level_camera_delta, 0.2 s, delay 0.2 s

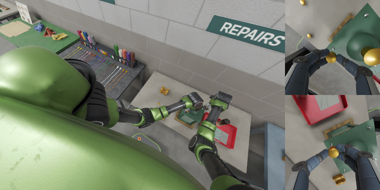R 557 779 310, -6 100 -5, -78 -7 -62, 15, tips 0 -16 144, 12 16 145, -12 16 146. L 386 778 271, -8 100 0, 99 8 7, 14, tips 0 16 145, 12 -15 146, -12 -17 146. Base. Camera 1018, 0 88 48, 100 0 0

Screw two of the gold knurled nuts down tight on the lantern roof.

R502502500500500499485t500510497i500493497m500489496 L501502500500500499486t500490497i500507498m500509496 B500500500
